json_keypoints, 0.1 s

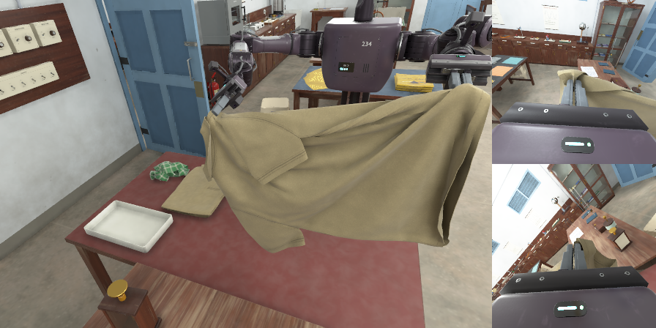R 788 -296 606, 98 3 -21, -11 -77 -63, 3. L 770 265 702, 98 3 -21, 3 -100 0, 4. Base. Camera 1441 124 932, -74 -38 -55, -41 91 -7
{"right": {"points": [670.7, -299.3, 631.0, 789.2, -286.7, 613.1, 786.7, -304.4, 598.7]}, "left": {"points": [652.7, 261.5, 727.5, 770.2, 252.9, 702.0, 769.6, 276.7, 702.0]}, "base": [0.0, 0.0, 0.000]}

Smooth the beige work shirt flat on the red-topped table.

{"right": {"points": [677.2, -298.9, 606.8, 795.4, -287.3, 586.5, 793.1, -303.0, 574.3]}, "left": {"points": [659.3, 262.7, 705.4, 776.5, 256.5, 678.7, 775.9, 276.5, 678.8]}, "base": [0.0, -0.1, 0.000]}
